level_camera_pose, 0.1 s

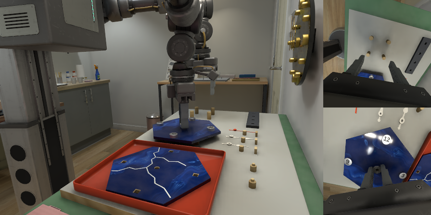R 56 176 564, 0 100 0, 6 0 -100, 21. L 143 115 745, 0 100 0, 90 0 -43, 70. Base. Camera 234, -1 22 97, 100 5 0
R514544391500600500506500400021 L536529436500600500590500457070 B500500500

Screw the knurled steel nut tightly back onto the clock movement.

R514544391500600500451500413000
